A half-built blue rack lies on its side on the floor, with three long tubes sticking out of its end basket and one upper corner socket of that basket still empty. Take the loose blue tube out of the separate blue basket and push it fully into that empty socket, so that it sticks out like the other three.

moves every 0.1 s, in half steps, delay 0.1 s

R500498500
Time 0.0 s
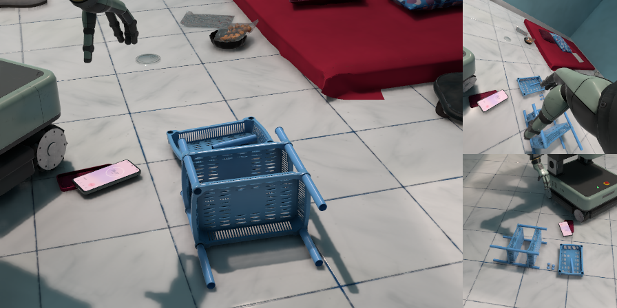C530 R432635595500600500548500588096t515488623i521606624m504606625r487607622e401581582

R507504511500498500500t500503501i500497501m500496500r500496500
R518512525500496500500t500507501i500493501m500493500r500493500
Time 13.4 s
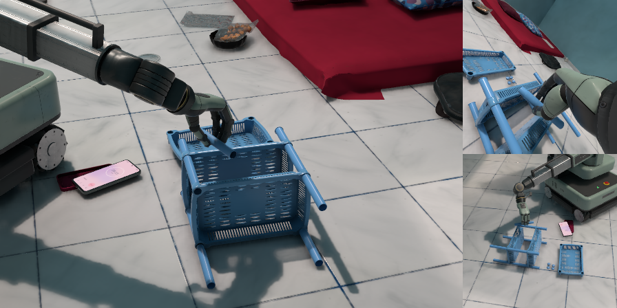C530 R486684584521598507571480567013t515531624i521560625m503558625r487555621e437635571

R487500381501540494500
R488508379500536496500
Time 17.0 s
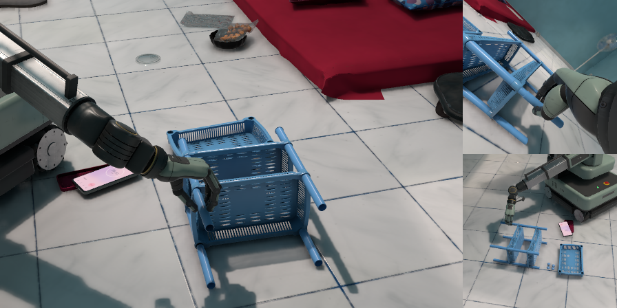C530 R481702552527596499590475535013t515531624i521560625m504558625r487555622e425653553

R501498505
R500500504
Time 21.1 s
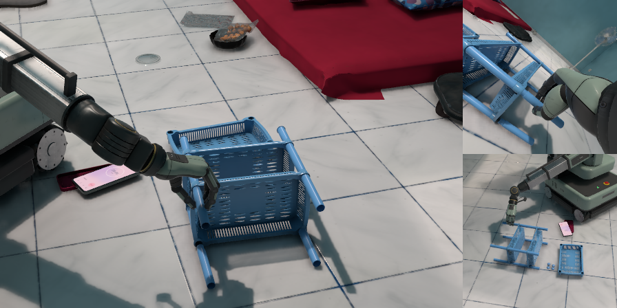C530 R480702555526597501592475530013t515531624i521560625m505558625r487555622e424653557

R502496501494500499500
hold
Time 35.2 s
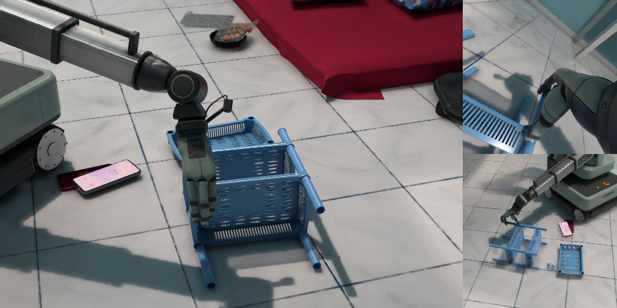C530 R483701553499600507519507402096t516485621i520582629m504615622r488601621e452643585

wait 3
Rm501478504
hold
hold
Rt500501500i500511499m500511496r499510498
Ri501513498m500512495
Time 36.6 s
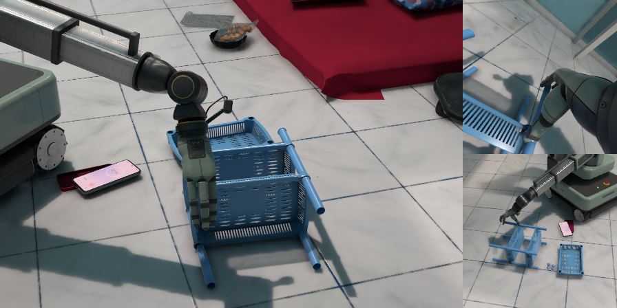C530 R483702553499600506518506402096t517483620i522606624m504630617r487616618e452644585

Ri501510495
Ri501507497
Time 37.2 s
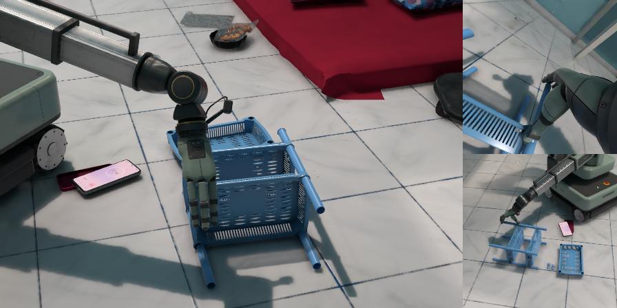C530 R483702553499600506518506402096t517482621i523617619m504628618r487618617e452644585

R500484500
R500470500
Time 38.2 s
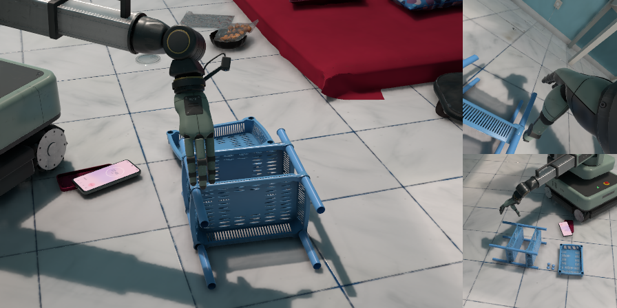C530 R482677555499600505518505402096t516485621i523617619m504628620r487618617e451622588

R497456512
R500476507
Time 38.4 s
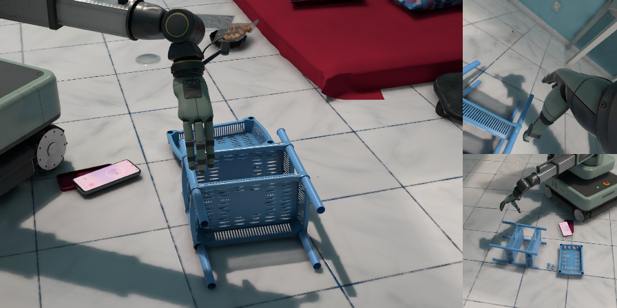C530 R482670557499600505518505402096t516485621i523617619m504628620r487618617e450616589

hold
hold
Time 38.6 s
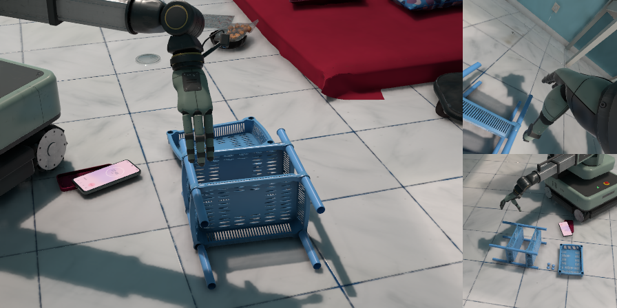C530 R482667558499600505518505402096t516485621i523617619m504628620r487618617e450614590

hold
hold
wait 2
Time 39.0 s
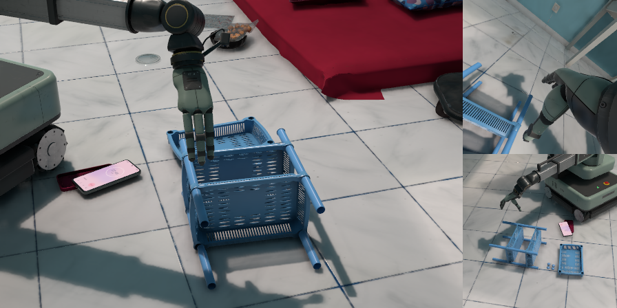C530 R482667558499600505518505402096t516485621i523617619m504628620r487618617e450614590

hold
hold
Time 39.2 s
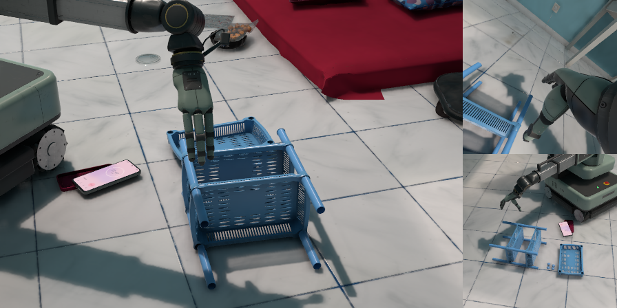C530 R482667558499600505518505402096t516485621i523617619m504628620r487618617e450614590

hold
hold
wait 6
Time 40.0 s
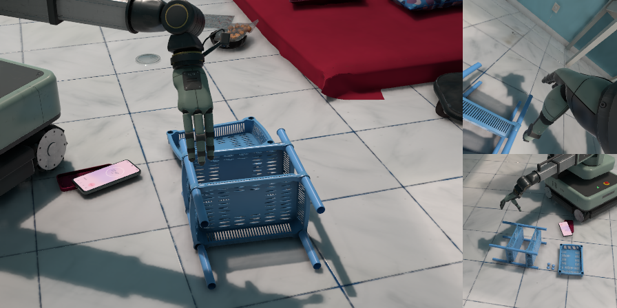C530 R482667558499600505518505402096t516485621i523617619m504628620r487618617e450614590

done
